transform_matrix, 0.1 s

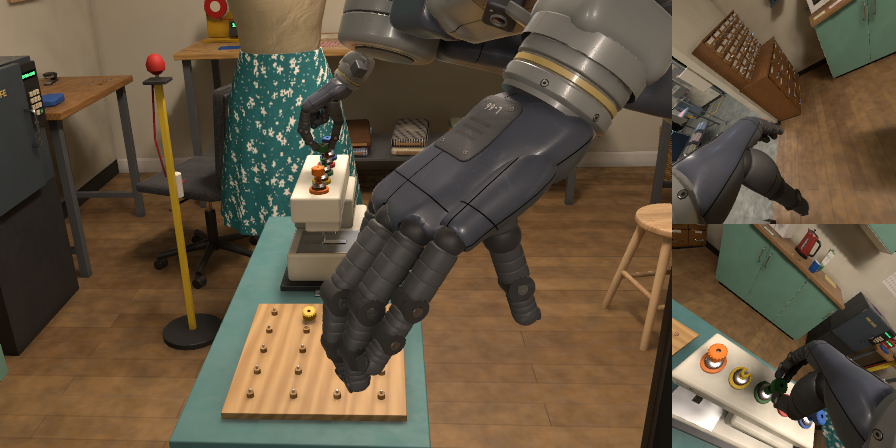R 454 -562 268, 0 0 -100, 100 -10 0, 19, tips 15 28 124, 24 60 125, 7 62 125, -10 43 56, -22 42 51. L 379 469 451, 0 0 -100, -96 -29 0, 96, tips 15 12 123, 21 -106 124, 4 -106 125, -13 -107 122, -28 -104 102. Base. Camera 437 805 661, 0 -92 -39, -100 2 -4
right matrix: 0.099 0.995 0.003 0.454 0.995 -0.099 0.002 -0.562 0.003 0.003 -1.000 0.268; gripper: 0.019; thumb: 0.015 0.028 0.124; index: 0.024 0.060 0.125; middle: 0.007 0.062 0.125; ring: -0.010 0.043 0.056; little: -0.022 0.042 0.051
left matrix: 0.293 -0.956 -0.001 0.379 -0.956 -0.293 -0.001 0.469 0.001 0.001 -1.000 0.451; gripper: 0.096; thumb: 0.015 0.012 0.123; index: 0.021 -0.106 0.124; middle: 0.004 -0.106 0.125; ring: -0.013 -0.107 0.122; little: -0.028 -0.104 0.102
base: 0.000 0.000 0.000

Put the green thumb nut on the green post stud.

right matrix: 0.099 0.995 0.003 0.454 0.995 -0.099 0.003 -0.562 0.003 0.003 -1.000 0.265; gripper: 0.003; thumb: 0.016 0.038 0.121; index: 0.023 0.055 0.123; middle: 0.007 0.058 0.123; little: -0.021 0.041 0.051
left matrix: 0.293 -0.956 0.000 0.379 -0.956 -0.293 0.000 0.469 0.000 0.000 -1.000 0.451
